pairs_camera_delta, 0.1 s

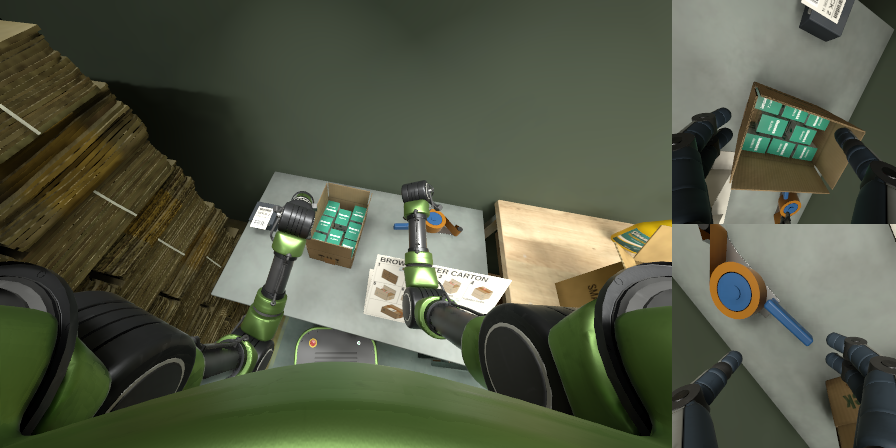R 332 -57 930, 14 41 90, -66 72 -22, 88, tips 0 -53 146, 12 52 147, -12 52 147. L -102 -18 767, -4 26 96, 1 -97 26, 109, tips 0 63 145, 12 -62 147, -12 -62 147. Base. Head 0 60. Camera 964, -1 -50 -86

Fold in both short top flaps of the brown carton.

R: position x=-11 y=-5 z=+2 rotation rx=-0.4 ry=+0.6 rz=-0.4 grip=+1 index index_x=+0 index_y=+0 index_z=+0 middle middle_x=+0 middle_y=+0 middle_z=+0 | L: position x=-12 y=-3 z=+6 rotation rx=-0.3 ry=+0.6 rz=-0.4 grip=+1 thumb thumb_x=+0 thumb_y=+0 thumb_z=+0 index index_x=+0 index_y=+0 index_z=+0 middle middle_x=+0 middle_y=+0 middle_z=+0 | base forward=+1 left=+3 turn_left=+0.1
